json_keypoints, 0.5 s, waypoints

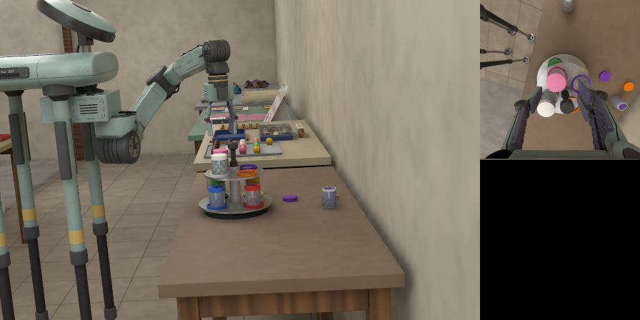R 555 18 255, 1 0 -100, 94 33 1, 62. Base. Camera 639 -1888 539, -2 98 -20, 100 1 -5
{"arm": {"points": [553.8, 17.4, 374.8, 515.9, 4.2, 254.4, 593.7, 31.4, 255.2]}, "base": [0.0, 0.0, 0.000]}

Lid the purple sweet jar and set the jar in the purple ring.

{"arm": {"points": [633.7, 58.1, 339.3, 595.3, 45.0, 219.1, 673.1, 72.2, 219.5]}, "base": [0.0, -0.2, 0.000]}
